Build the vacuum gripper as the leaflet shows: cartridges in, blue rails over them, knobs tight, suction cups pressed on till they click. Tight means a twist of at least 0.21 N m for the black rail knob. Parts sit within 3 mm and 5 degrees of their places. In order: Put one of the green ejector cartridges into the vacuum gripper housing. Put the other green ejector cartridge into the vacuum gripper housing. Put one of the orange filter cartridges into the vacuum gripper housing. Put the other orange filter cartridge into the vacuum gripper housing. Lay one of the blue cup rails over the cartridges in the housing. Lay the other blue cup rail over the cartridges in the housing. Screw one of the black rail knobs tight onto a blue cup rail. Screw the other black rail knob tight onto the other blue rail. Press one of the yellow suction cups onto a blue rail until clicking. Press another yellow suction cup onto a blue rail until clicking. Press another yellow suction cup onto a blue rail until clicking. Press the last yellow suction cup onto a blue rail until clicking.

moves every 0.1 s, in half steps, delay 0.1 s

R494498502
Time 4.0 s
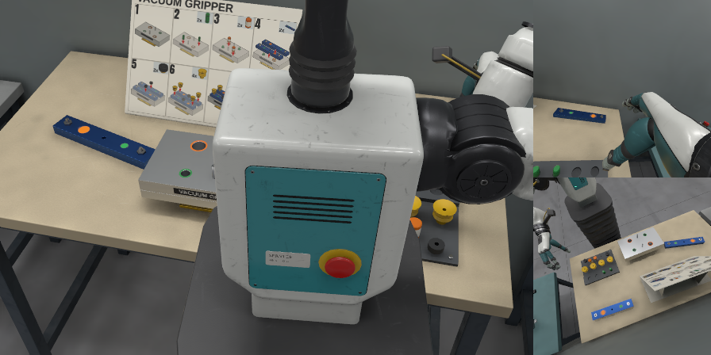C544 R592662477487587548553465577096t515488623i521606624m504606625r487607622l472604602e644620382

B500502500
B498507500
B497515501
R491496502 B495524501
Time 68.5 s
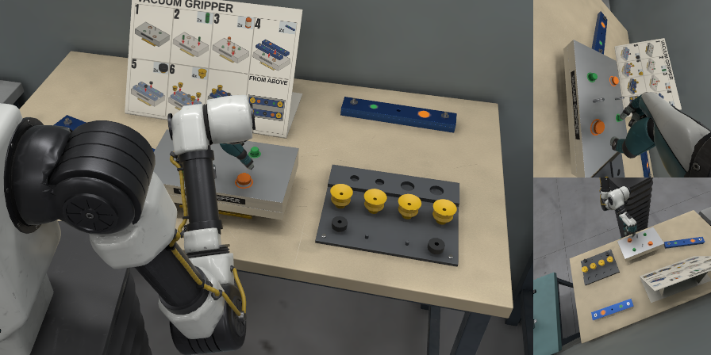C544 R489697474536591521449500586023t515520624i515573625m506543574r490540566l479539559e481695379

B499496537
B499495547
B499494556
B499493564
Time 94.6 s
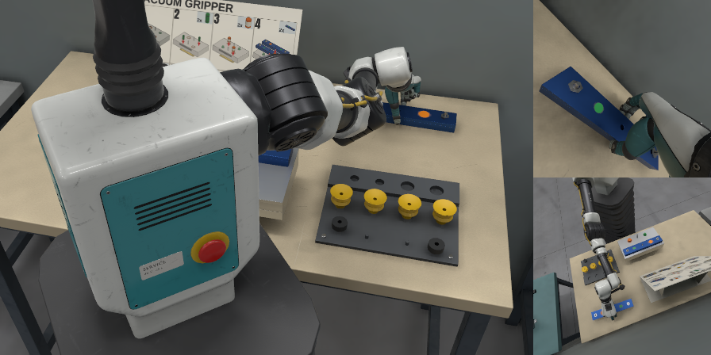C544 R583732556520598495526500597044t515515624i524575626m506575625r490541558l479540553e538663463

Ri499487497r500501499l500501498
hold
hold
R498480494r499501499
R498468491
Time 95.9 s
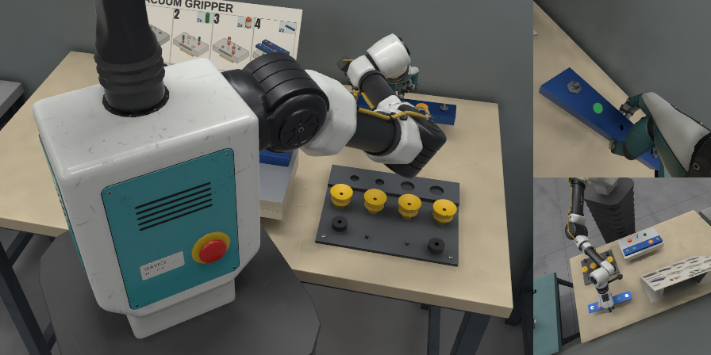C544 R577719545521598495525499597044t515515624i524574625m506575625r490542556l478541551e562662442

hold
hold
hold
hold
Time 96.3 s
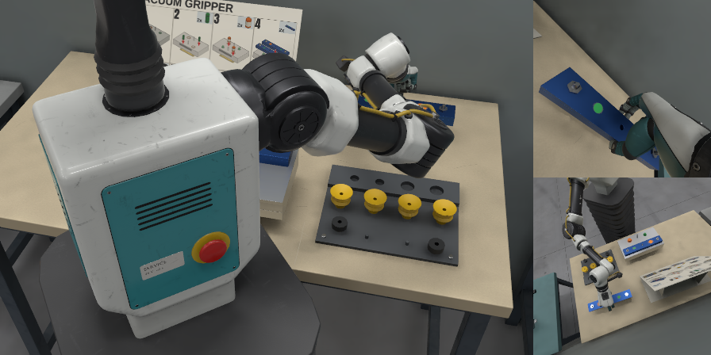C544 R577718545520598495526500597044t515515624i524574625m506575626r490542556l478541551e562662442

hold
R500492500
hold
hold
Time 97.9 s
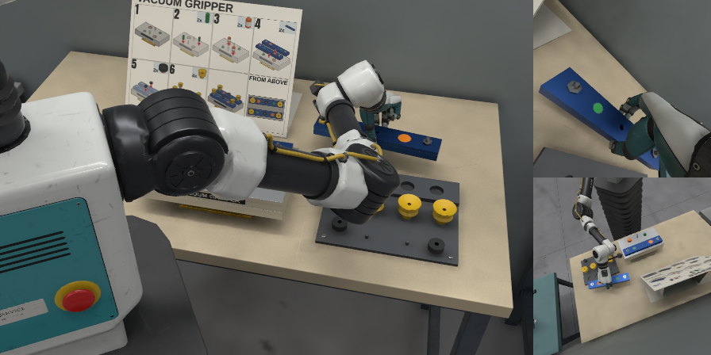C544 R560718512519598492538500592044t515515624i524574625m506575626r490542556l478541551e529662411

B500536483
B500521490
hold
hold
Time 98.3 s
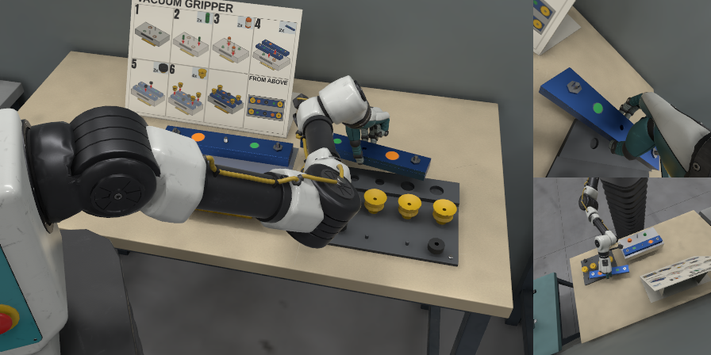C544 R554718502519598492542499591044t515515624i524574625m506575625r490542556l478541551e520662405

hold
hold
hold
hold
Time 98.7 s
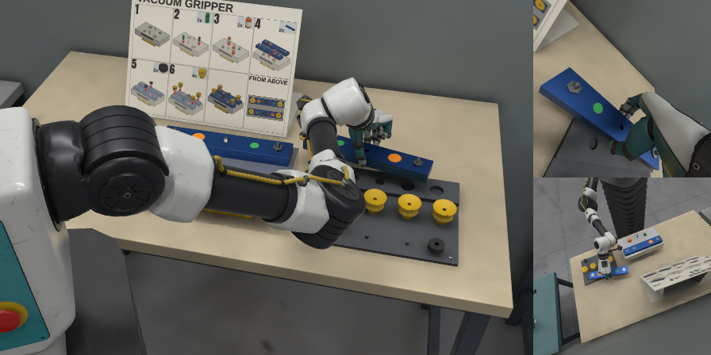C544 R556719503519598491542500591044t515515624i524574625m506575626r490542556l478541551e521662405

hold
hold
hold
hold
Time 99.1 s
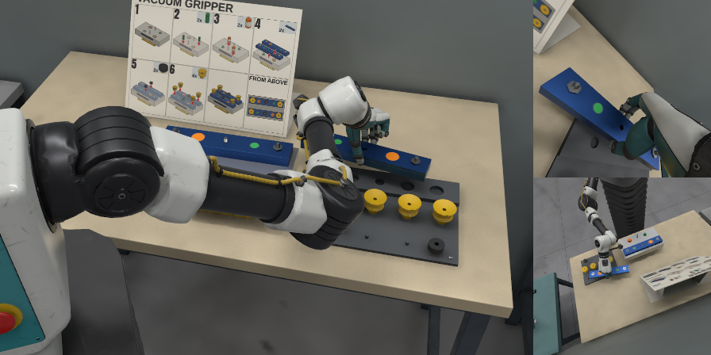C544 R555718503519598491542500591044t515515624i524574625m506575626r490542556l478541551e521662405

hold
R493466498
R489438496
R476408498499496498500
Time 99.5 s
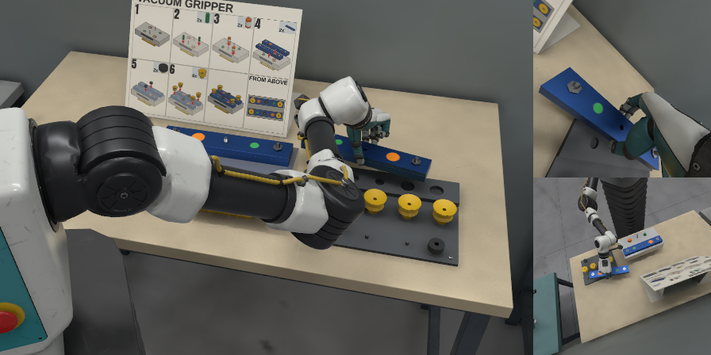C544 R555716503519598492542500591044t515515624i524574625m506575626r490542556l478541551e524659404

R456400496496494501500
R431406495494488499500
R410426494492486499500
R393448492492484499500
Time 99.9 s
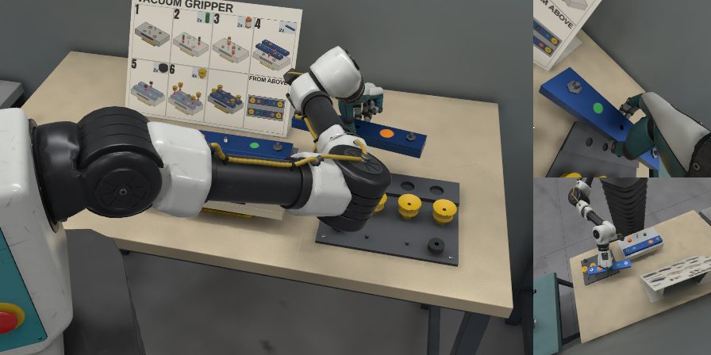C544 R545699502520597490537501593044t515515624i524574625m506575626r490542556l478541551e531648403

R384464491492484499500
R383478486494484499500
R381484483496486498500
R383488479499488498500
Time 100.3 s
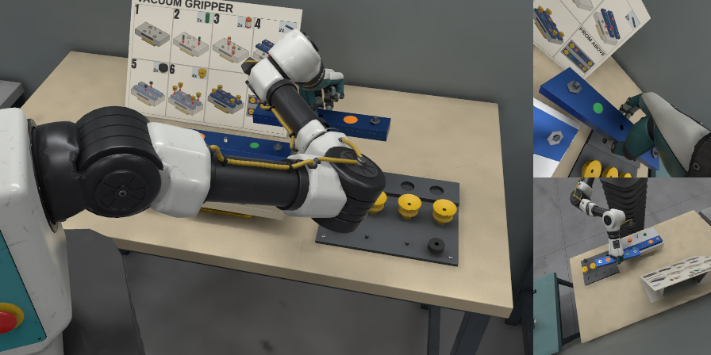C544 R524694500523597488527505596044t515515624i524574625m506575626r490542556l478541551e524658404

R382490475499488498500
R386490469499490498500
R386490464502490499500
R389492457504494502500
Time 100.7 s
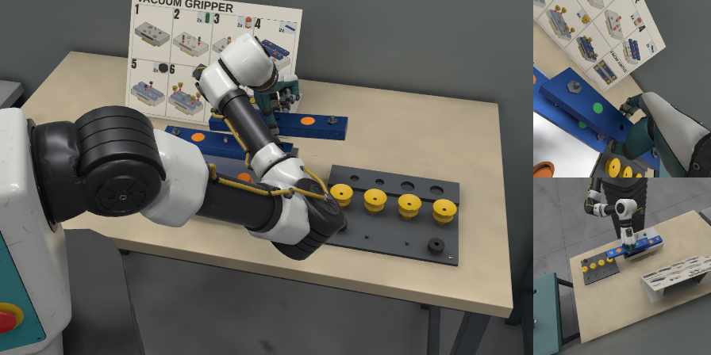C544 R502693495525596490520505598044t515515624i524574625m506575626r490542556l478541551e507676406

R394494448505496504500
R401498437505502504500
R414504430506504505500
R434516434506506505500
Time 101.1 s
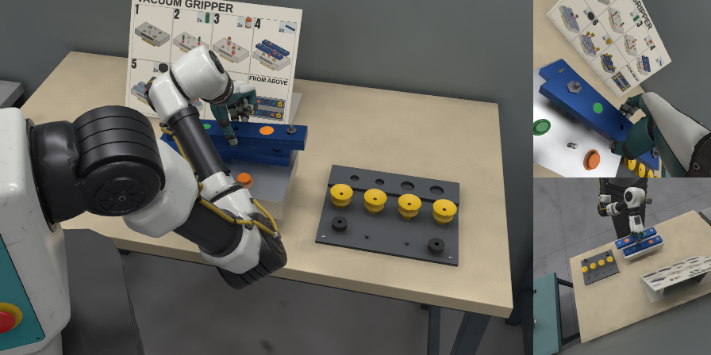C544 R482694485523597494519502598044t515515624i524574625m506575626r490542556l478541551e485690399

R458520449504506505500
R480518470
R493508490501502502500
R497500500
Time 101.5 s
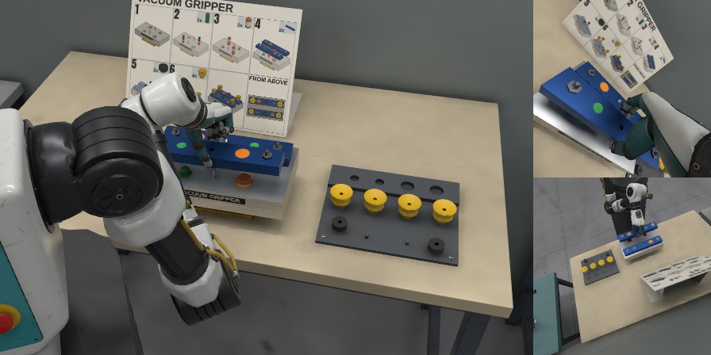C544 R475698477521598496522500598044t515515624i524574625m506575626r490542556l478541551e477695391

hold
hold
hold
hold
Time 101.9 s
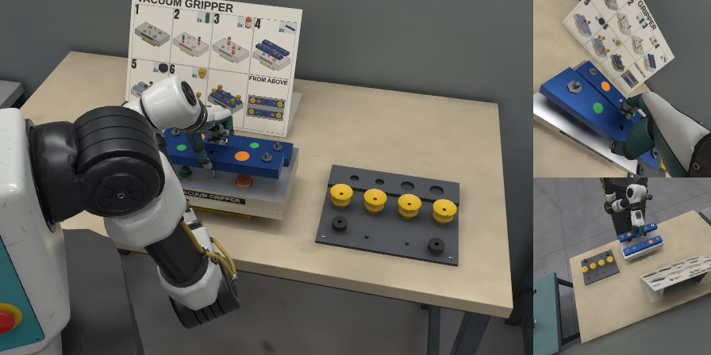C544 R475698477520598496522499598044t515515624i524574625m506575626r490542556l478541551e477695391

hold
R499494498
hold
hold
hold
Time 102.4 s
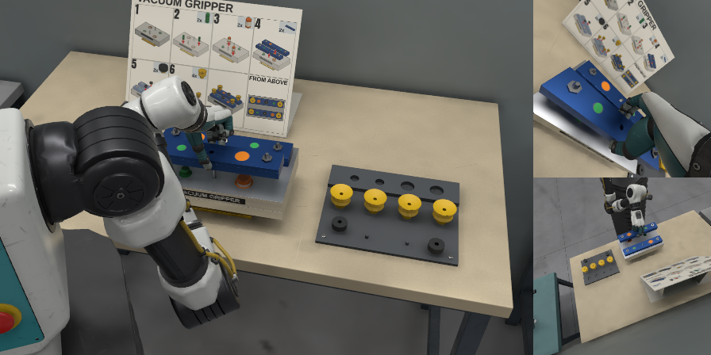C544 R475699477520598496522499598044t515515624i524574625m506575626r490542556l478541551e477695391

hold
hold
R494494499
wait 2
R497494500
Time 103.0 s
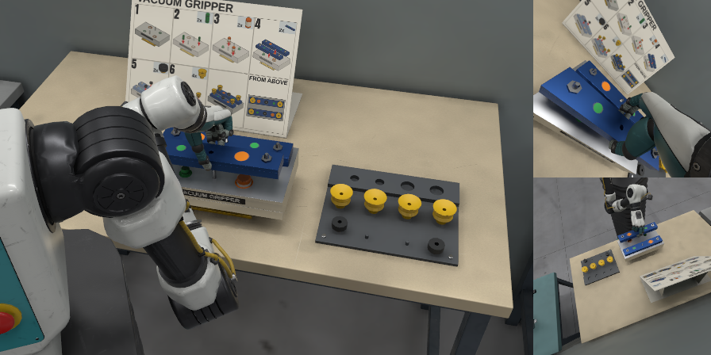C544 R474699477520598496522499598044t515515624i524574625m506575626r490542556l478541551e476695391

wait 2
R499496498
R500500497501500502500
R500504497
R500504497501498502500
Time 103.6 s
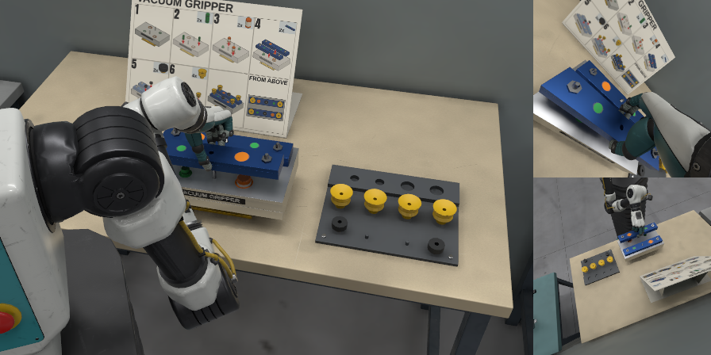C544 R475700477520598496522499598044t515515624i524574625m506575626r490542556l478541551e478695390

R499506498
R498506497
R498506497
R498506497
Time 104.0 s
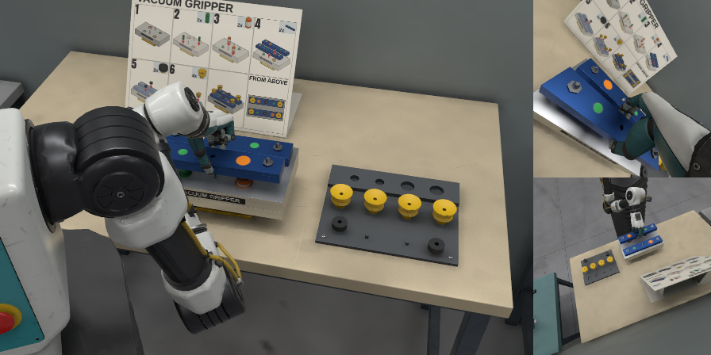C544 R475702477519598497521499598044t515515624i524574625m506575626r490542556l478541551e479695388

R497506500
R497506500
R497506500
R498506497
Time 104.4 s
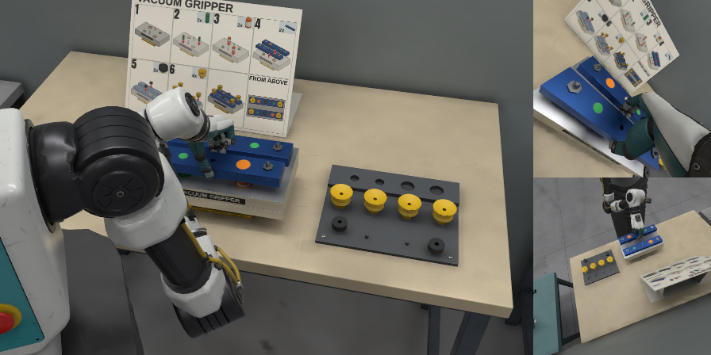C544 R475704477519598497521499598044t515515624i524574625m506575626r490542556l478541551e479695387

R498506497
R496506498
R497506500
R497506500
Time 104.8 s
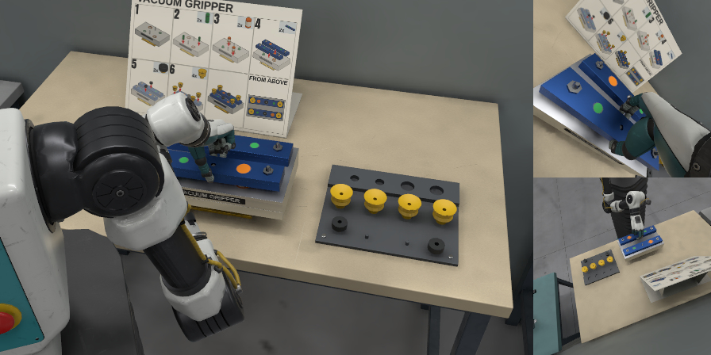C544 R475707477519598497521499598044t515515624i524574625m506575626r490542556l478541551e478695386

R499506498
R497506500
R497506500
R496506498
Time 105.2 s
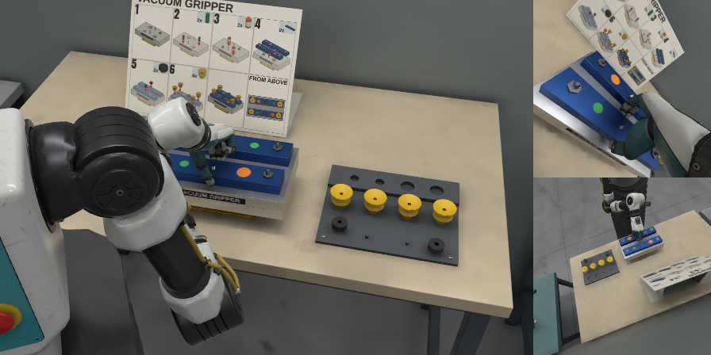C544 R475710477519598497521499598044t515515624i524574625m506575626r490542556l478541551e478695385

R498506497
R497494500
hold
hold
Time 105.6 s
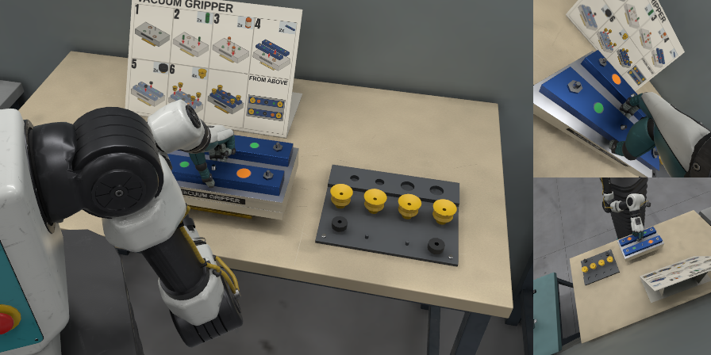C544 R475710477519598497521499598044t515515624i524574625m506574626r490542556l478541551e478695385

R499494498
hold
hold
R497498500t501521496i498489498m500490497r500501500
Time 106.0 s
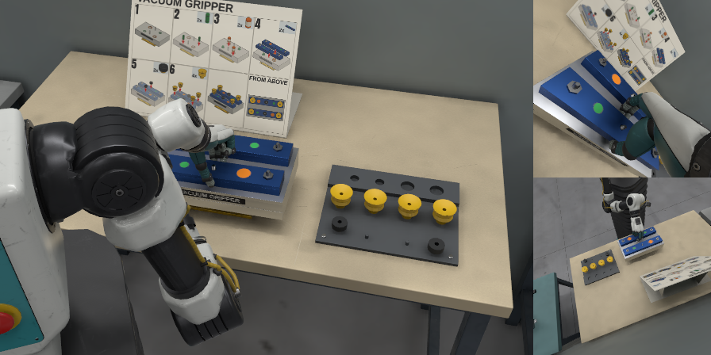C544 R475710477519598497521499598044t515515624i524574625m506574625r490542556l478541551e479695385

Rt500509499i499496499m500496499
R498496497t500499500i500501500m500501500r500499500
Rt500497500i501503500m500503500r500499500
Rt500496500i501504500m500504500
R497498500t500493500i500509500m500509500r500500503l500500502
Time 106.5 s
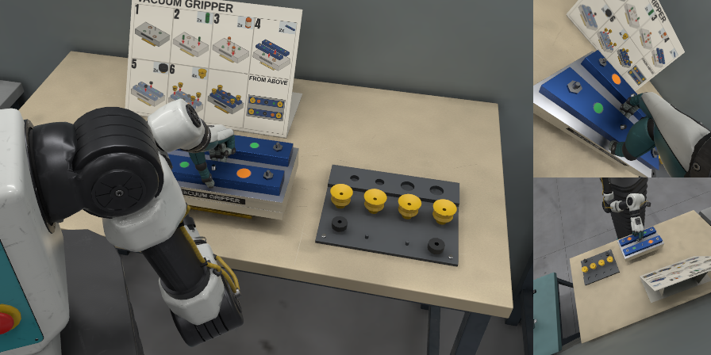C544 R475710477519598497521499598050t515513624i524577625m506577626r490542556l478541551e479695384

Rt500496500i499507500m500507500r500499504l500499503
Rt500499500r500497504l501498506
Rr500499506l500499504
Rl500500503
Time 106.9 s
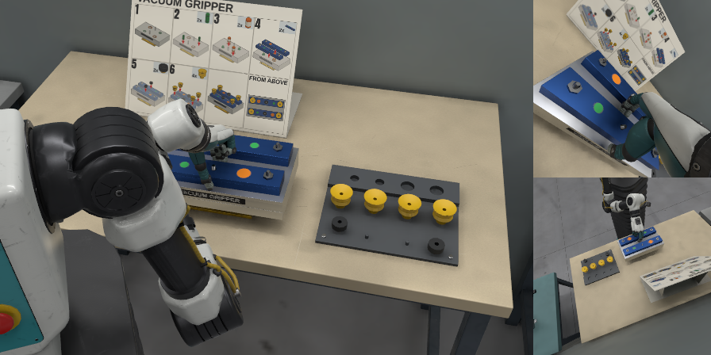C544 R475710477519598497521499598061t515508624i524584625m506585626r490539561l478540556e478695384

Rl500500502
R497496500r500500502
R497494500l501500501
R497478500r500500501l501500501
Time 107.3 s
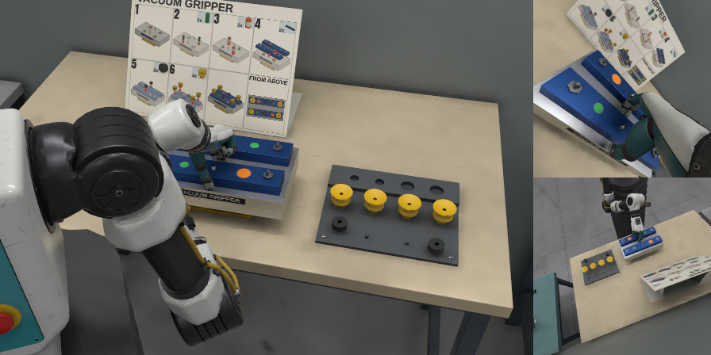C544 R475710477519598497521499598061t515509624i524585625m506585626r490540565l478540558e478695385

R499458498
R499444498l500499501
R497444500
R497452500
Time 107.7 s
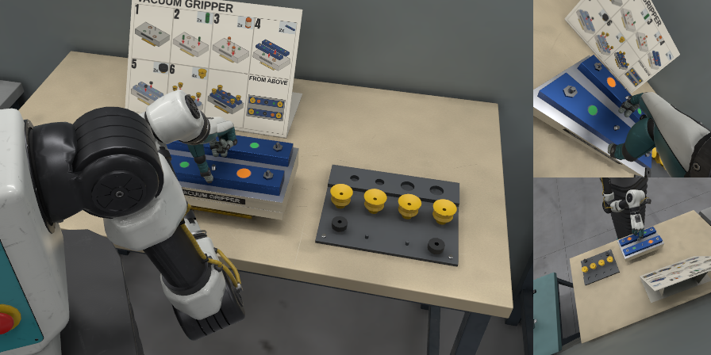C544 R475701477519598497521499598061t515509624i524585625m506585626r490540566l479539559e479695389

R497458500
R497474500
hold
hold
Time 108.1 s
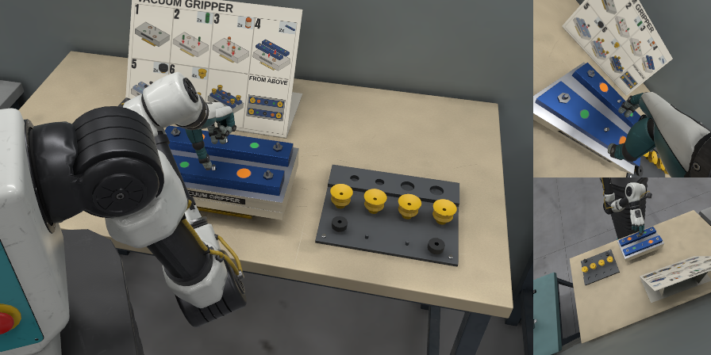C544 R475696477519598497521499598061t515509624i524585625m506585626r490540566l478539559e479694393

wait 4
R498498501
hold
hold
hold
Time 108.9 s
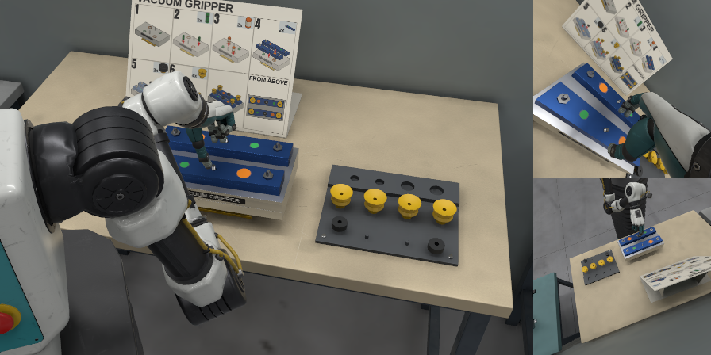C544 R475696477519598497521499598061t515509624i524585625m506585626r490540566l478539559e479694393

B500500498
B502499489
B504497475
B506495460
B508493447
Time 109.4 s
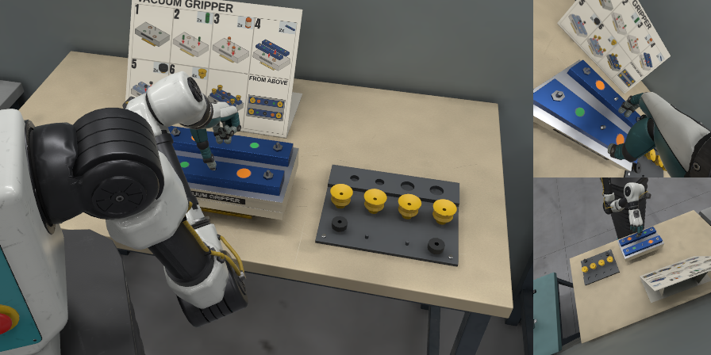C544 R481696475519598496525499597061t515509624i524585625m506585626r490540566l478539559e482694390

B510492436
B511491428
B512491424
B512490422
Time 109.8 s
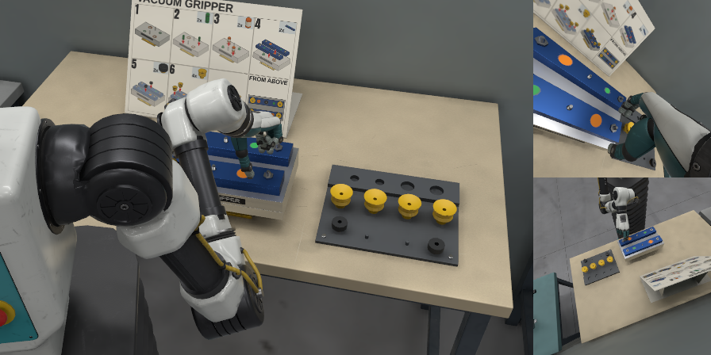C544 R503696467518598492543499590061t515509624i524585625m506585626r490540566l478539559e489694382

B511490424
B510491431
B509493438
B508494450
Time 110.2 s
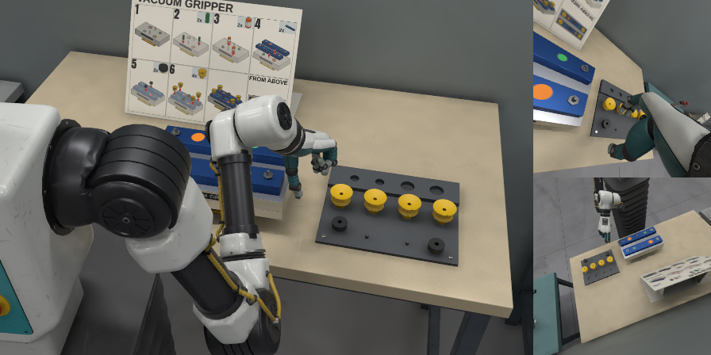C544 R526696452516598489561499579061t515509624i524585625m506585626r490540566l478539559e494694372

R494496499 B506496463
B503497479
hold
hold
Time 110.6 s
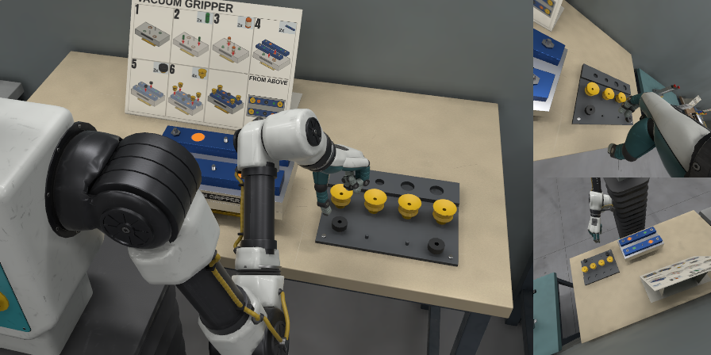C544 R535696444515598487568499574061t515509624i524585625m506585626r490540566l478539559e496694368

hold
hold
hold
hold
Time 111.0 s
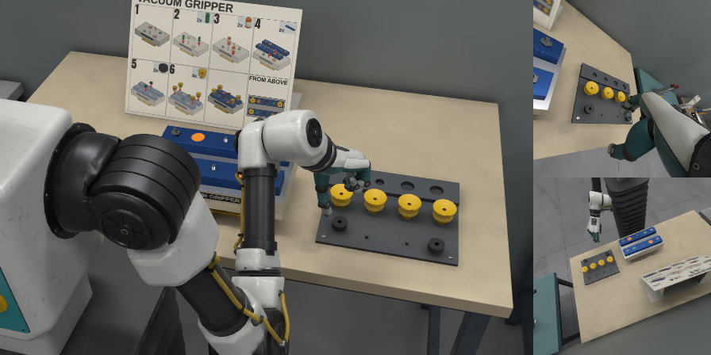C544 R535696443515598488568499574061t515509624i524585625m506585626r490540566l478539559e496694368

Rm500499500
Rt500496501i498506501m499491498
Rt500489501i495513501m499473483
Rt500483499i494515499m499465464
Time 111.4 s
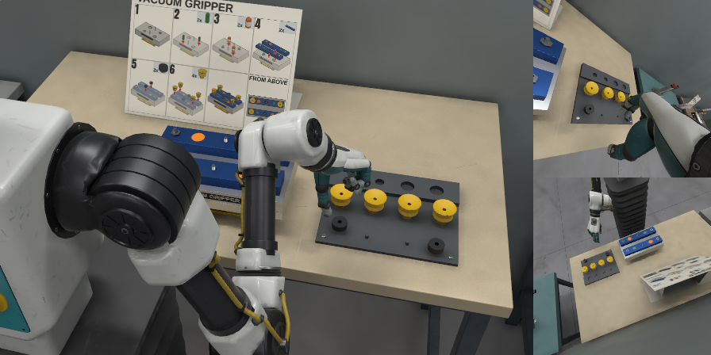C544 R535696443515598487568499574063t515501625i520595626m505564614r490540566l478539559e496694368

Rt500484498i494514497m501472455
Ri498508498m501487470
Ri498504499m501496486
Rm500499495
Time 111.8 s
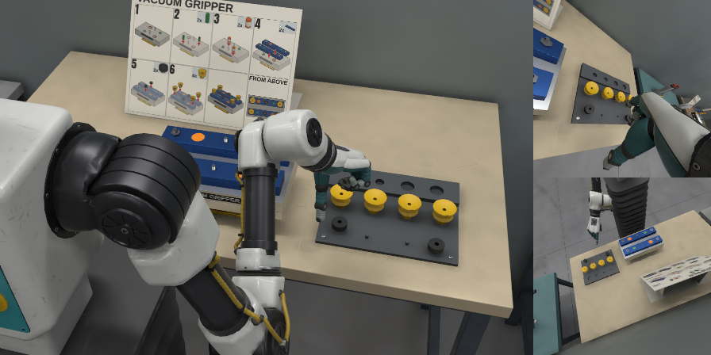C544 R535696443515598487568499574071t515488623i516606624m506543577r490540566l478539559e496694368

hold
R500500503497496500500t500515501i499490501
R502508509493490500500t500516502i499489502
R508520514487482503500t500514501i500487501
